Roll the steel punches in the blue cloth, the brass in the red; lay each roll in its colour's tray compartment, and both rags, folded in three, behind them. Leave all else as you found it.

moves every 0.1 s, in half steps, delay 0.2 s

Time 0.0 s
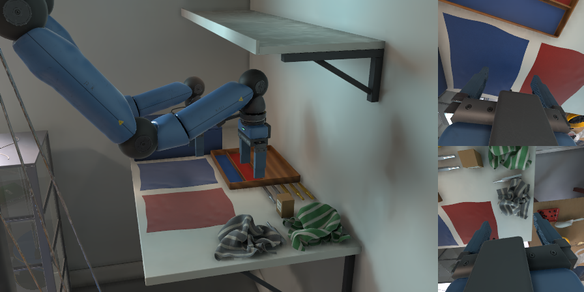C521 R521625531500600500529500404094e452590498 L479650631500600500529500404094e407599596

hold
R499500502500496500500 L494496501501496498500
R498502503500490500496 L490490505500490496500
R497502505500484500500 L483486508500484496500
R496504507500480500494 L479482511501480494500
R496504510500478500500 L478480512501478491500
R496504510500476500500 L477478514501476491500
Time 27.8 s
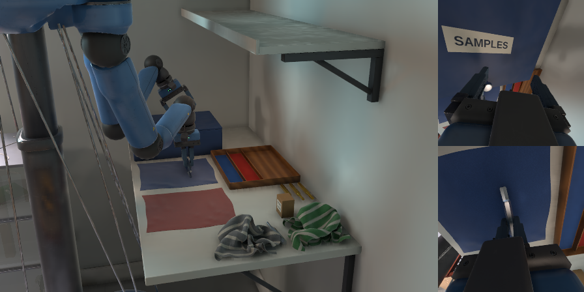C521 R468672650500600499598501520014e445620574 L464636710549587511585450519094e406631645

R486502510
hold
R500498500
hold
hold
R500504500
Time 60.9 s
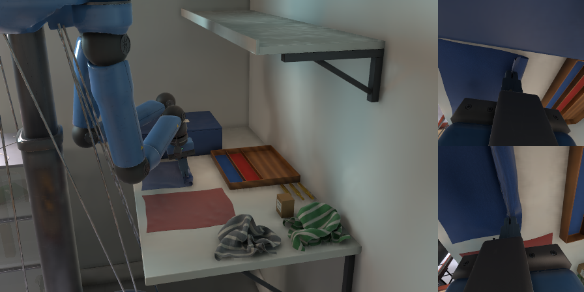C521 R468672629510599510597488520001e437630549 L459672669516599503596484521002e384630623

R488492497499498513500 L487494499
R491492499497500512500 L489492498
R489494498497500512500 L488494497
R483496497497498512500 L486496496
R482498496498498511500 L482496496
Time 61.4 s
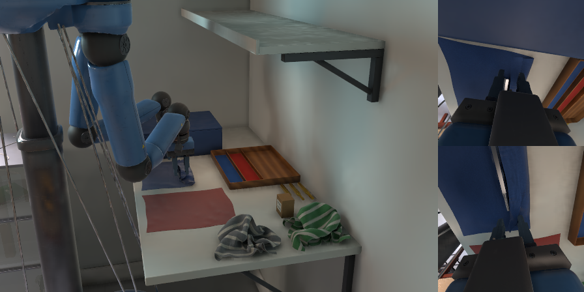C521 R464671628496600508598502521029e438629551 L454671668516599503596484521030e381629621

R480498494496500510500 L480498494
R482498496497500508500 L482498496
R485496498499500506500 L485496498
R491488499499500506500 L491490499
R496480500 L497482498
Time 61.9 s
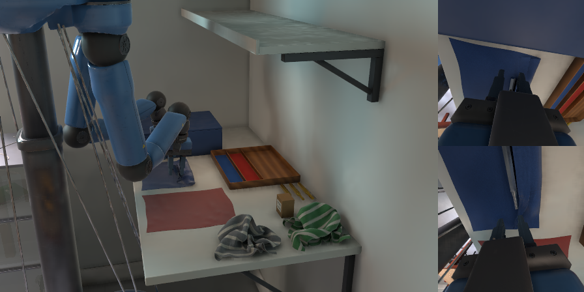C521 R459670627488599506597510522029e439629551 L450670667516599503596484521030e378628618

R498478499 L498478499
R498478499501498503500 L498478499
L498486499
R500496500500500500500
hold
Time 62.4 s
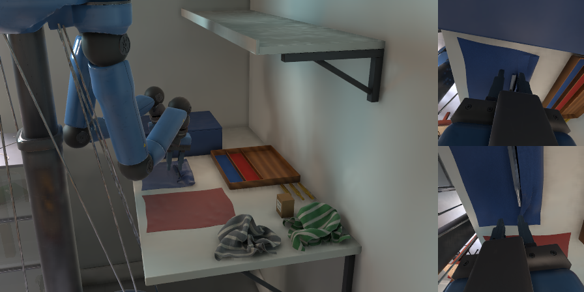C521 R459665627486599506597512523029e439629552 L449665667516599503596484521030e379628618

hold
R516498486498500496500 L503500499501500503505
R532496471495500490500 L506500499501500503509
R546496460494502487500 L507502497500500504500
R554496456494502487500 L508502495500500504514
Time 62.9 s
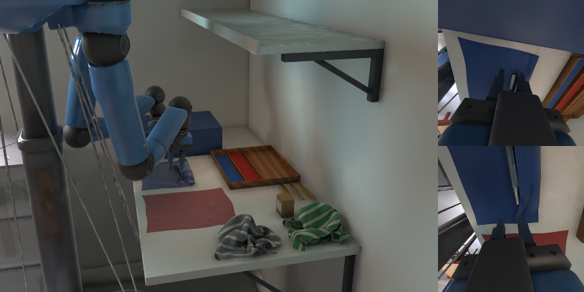C521 R462665624490599504597509522029e439629551 L450665667515599503597485521030e379628619

R557496458494500487500 L509502494500500504500
R559498462495500490497 L511504490500500504505
R562498468497500493497 L515506488497500505500
R568498474 L517508485497500505504
R577500480 L521508482499500506500
